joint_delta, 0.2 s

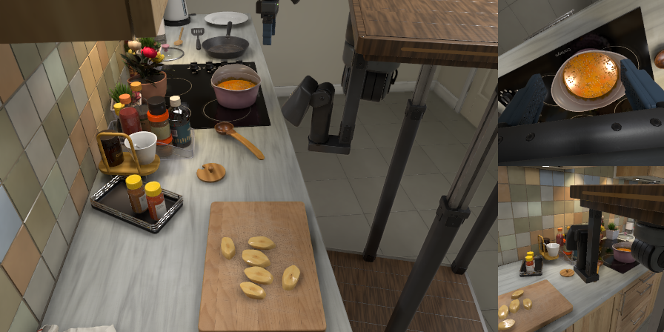R joints 101 108 -72 111 113 -100 15, 616 -326 1165, 0 0 -100, 0 100 0, 94. Torso joints 301. Camera 461 970 1604, 14 -78 -62, -98 -17 0

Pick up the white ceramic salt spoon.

R499500500499500499500500
